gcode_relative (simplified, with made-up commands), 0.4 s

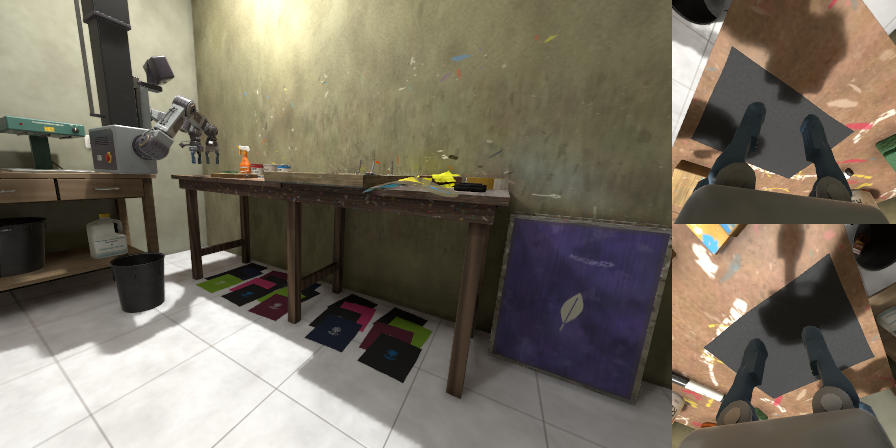R 414 -85 810, 0 0 -100, -93 36 0, 36. L 414 81 810, -1 0 -100, 94 35 -1, 36. Base. Camera -572 -1565 770, 84 50 -20, 52 -85 3

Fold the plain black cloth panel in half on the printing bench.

T1 G91 G1 X25.6 Y11.1 Z1.1 A-0.5 B0.0 C14.0 S35.6
T2 G91 G1 X26.9 Y-12.6 Z1.0 A0.6 B0.1 C-14.6 S35.6
